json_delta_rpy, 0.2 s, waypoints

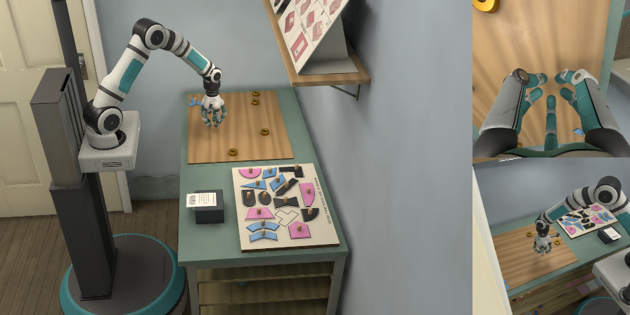R 483 351 87, 0 0 -100, -42 91 0, 33, tips 0 -24 147, 23 -8 146, 15 20 146, -14 20 146, -23 -7 146. Base. Camera 444 -1616 1353, 6 80 -60, 100 -8 -1

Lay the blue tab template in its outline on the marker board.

{"arm": {"position": {"x": -12.9, "y": 55.2, "z": 0.1}, "rotation": {"roll": 0.9, "pitch": 0.4, "yaw": 0.0}, "thumb": {"thumb_x": 0.0, "thumb_y": -0.4, "thumb_z": -0.1}, "index": {"index_x": -0.3, "index_y": 0.0, "index_z": -0.1}, "middle": {"middle_x": 0.0, "middle_y": -0.1, "middle_z": 0.0}, "ring": {"ring_x": -0.2, "ring_y": 0.4, "ring_z": 0.1}, "little": {"little_x": -0.9, "little_y": -0.2, "little_z": -0.1}}, "base": {"forward": 0.0, "left": 0.1, "turn_left": 0.0}}
